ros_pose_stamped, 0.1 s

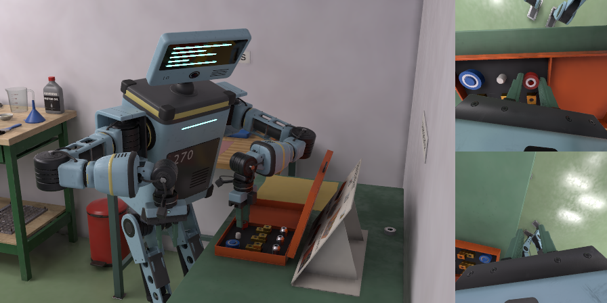R 378 -378 1006, 0 0 -100, -57 -82 0, 31. L 343 -8 929, 0 0 -100, -17 98 0, 31. Base. Camera 1430 -1284 1739, -64 70 -32, 74 67 0
right_pose: {position: {x: 0.3782, y: -0.3778, z: 1.0061}, orientation: {x: -0.953, y: 0.301, z: 0.001, w: 0.002}}
right_gripper: {position: 0.0309}
left_pose: {position: {x: 0.3433, y: -0.0076, z: 0.9288}, orientation: {x: 0.088, y: -0.996, z: -0.001, w: 0.001}}
left_gripper: {position: 0.0313}
base: {forward: 0.0000, left: 0.0000, turn_left: 0.000}

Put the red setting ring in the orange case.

right_pose: {position: {x: 0.3783, y: -0.3780, z: 1.0060}, orientation: {x: -0.953, y: 0.301, z: 0.000, w: 0.003}}
right_gripper: {position: 0.0311}
left_pose: {position: {x: 0.3433, y: -0.0075, z: 0.9244}, orientation: {x: 0.088, y: -0.996, z: -0.001, w: 0.000}}
left_gripper: {position: 0.0234}
base: {forward: -0.0001, left: -0.0001, turn_left: 0.000}
